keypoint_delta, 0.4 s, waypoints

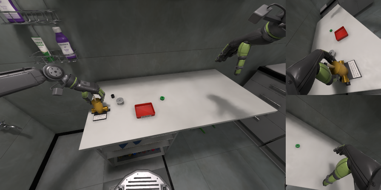R 354 186 377, 0 100 0, -2 0 100, 96, tips 15 -12 123, 21 106 124, 4 106 125, -13 107 122, -28 104 102. L -264 399 368, -1 100 0, -92 -1 -40, 39, tips 15 -17 124, 25 -73 126, 6 -71 126, -10 -42 56, -22 -42 51. Camera 493, 0 69 72, 100 0 0

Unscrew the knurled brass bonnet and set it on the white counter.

R499500500501500500501500500 L498501497530500485469500513t505467490i497519495m500517494r500500500l501501500
